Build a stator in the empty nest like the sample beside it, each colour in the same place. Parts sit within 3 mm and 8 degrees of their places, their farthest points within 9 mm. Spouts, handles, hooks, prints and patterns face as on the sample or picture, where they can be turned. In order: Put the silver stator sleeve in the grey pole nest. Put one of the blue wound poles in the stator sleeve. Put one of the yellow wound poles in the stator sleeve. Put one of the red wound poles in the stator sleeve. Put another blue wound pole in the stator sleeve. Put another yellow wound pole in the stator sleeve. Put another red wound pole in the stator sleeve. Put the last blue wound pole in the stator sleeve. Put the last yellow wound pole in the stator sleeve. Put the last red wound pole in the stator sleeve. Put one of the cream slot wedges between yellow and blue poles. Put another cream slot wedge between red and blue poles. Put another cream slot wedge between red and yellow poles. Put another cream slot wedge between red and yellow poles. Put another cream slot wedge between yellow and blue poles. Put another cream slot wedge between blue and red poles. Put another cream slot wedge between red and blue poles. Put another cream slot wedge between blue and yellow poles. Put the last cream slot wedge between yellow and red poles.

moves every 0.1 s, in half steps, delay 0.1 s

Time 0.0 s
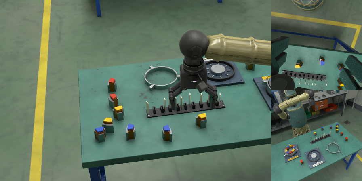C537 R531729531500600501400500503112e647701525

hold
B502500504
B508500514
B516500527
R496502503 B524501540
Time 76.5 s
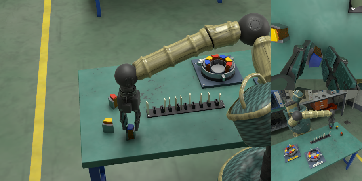C537 R476788578500600500598500483035e591701597

hold
R503500499500500500465
hold
R500498500
hold
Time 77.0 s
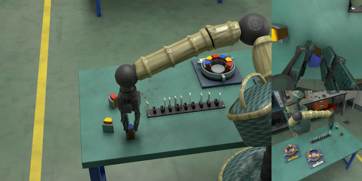C537 R476788578500600500598500483022e591701597

hold
hold
R500492500
R500480500
R508460506500496500500
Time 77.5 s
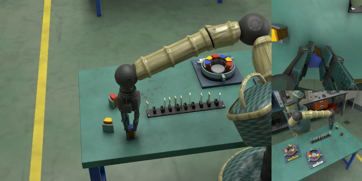C537 R476787578500600500598500483022e591700597

R523442517500490500500
R542434533500478500500
R561438549500462500500
R572450559500452500500
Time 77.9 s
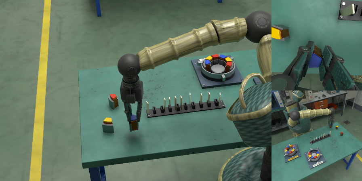C537 R483775583500600501600500495022e603699599

R579464562498450499500
R581472563498450499500e587538535
R583478564500448500500
R582482566500448500500
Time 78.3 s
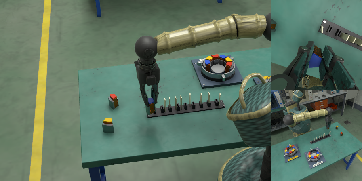C537 R500767597500600500594500533022e622707607

R582484566500448500500
R582488566500448500500
R584490565500448500500
R584492565501448498500
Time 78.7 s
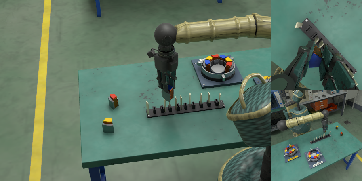C537 R520764614499600501571500570022e641715610

R582494566501448498500e570546511
R580496565498448499500
R582496566500448500500
R583496566500448500500
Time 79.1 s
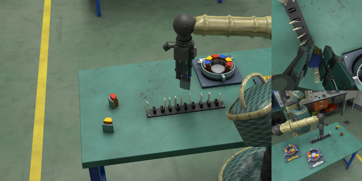C537 R539764629499600501538500592022e657725612

R582498566501448498500
R582502566501448498500
R582504566500448500500
R582504566500448500500e553544496
